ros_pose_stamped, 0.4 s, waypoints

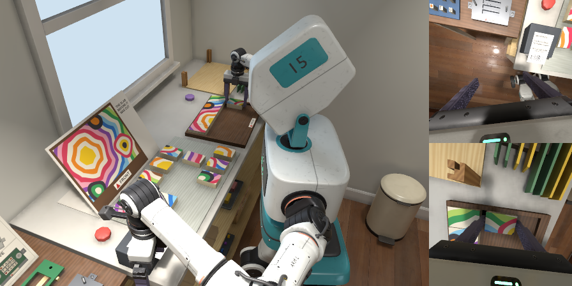R 238 -753 888, 0 0 -100, -97 26 -1, 87. L 419 340 1052, 0 0 -100, 0 -100 0, 128. Base. Camera 244 796 1805, 5 -79 -61, -100 -7 1
right_pose: {position: {x: 0.2385, y: -0.7531, z: 0.8877}, orientation: {x: -0.610, y: 0.792, z: -0.003, w: 0.001}}
right_gripper: {position: 0.0872}
left_pose: {position: {x: 0.4191, y: 0.3404, z: 1.0523}, orientation: {x: 1.000, y: 0.001, z: 0.000, w: 0.000}}
left_gripper: {position: 0.1280}
base: {forward: 0.0000, left: 0.0000, turn_left: 0.000}

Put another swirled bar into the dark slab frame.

right_pose: {position: {x: 0.2384, y: -0.7531, z: 0.9027}, orientation: {x: -0.608, y: 0.791, z: -0.051, w: 0.040}}
left_pose: {position: {x: 0.4191, y: 0.3403, z: 1.0522}, orientation: {x: 1.000, y: 0.001, z: 0.001, w: 0.000}}
base: {forward: -0.0001, left: 0.0000, turn_left: 0.001}
